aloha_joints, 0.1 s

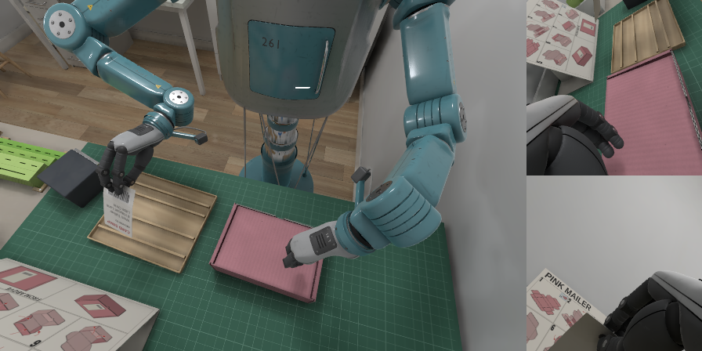R joints 62 57 -96 125 -38 -93 111, 514 -283 213, 81 -21 -54, 50 -23 84, 0, tips 15 41 123, 21 51 125, 4 52 125. L joints 61 17 -43 71 61 -84 -32, 558 108 139, -6 15 -99, -39 91 16, 37, tips 16 -21 124, 21 -73 125, 4 -73 125. Torso joints 377. Base. Camera 688 27 630, -51 -7 -86, -16 99 1
[1.066, 0.300, -0.751, 1.242, 1.068, -1.469, -0.559, 0.38, 0.016, -0.021, 0.124, 0.021, -0.073, 0.125, 0.004, -0.073, 0.125, 1.077, 0.999, -1.679, 2.182, -0.669, -1.619, 1.934, 0.00, 0.015, 0.041, 0.123, 0.021, 0.051, 0.125, 0.004, 0.052, 0.125, 0.377, 0.000, 0.000, 0.000]

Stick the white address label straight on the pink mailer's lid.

[1.066, 0.300, -0.750, 1.243, 1.069, -1.469, -0.559, 0.38, 0.016, -0.021, 0.124, 0.021, -0.073, 0.126, 0.004, -0.073, 0.126, 1.066, 0.824, -1.691, 2.139, -0.712, -1.719, 1.868, 0.00, 0.016, 0.049, 0.121, 0.020, 0.043, 0.121, 0.005, 0.048, 0.123, 0.377, 0.000, 0.000, 0.000]
